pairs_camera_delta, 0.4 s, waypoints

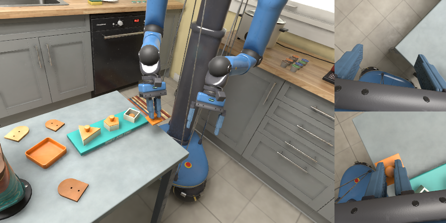R -49 12 818, 7 97 24, -87 18 -45, 18. L 129 59 768, -23 95 19, -97 -24 5, 94. Camera 610, 16 -77 -61

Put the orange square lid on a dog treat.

R: position x=-38 y=-45 z=+22 rotation rx=+2.5 ry=-12.2 rz=-9.8 grip=-6 | L: position x=+0 y=+0 z=+0
